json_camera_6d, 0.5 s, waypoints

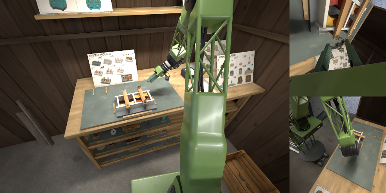R 32 -115 904, -72 57 39, -45 5 -89, 41. Base. Camera 1534, 0 -74 -67
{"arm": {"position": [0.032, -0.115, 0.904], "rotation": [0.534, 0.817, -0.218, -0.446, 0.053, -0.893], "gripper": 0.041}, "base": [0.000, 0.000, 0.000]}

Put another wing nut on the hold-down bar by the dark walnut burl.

{"arm": {"position": [-0.057, -0.103, 0.890], "rotation": [0.758, 0.343, -0.555, -0.485, -0.274, -0.831], "gripper": 0.039}, "base": [0.000, 0.000, 0.000]}
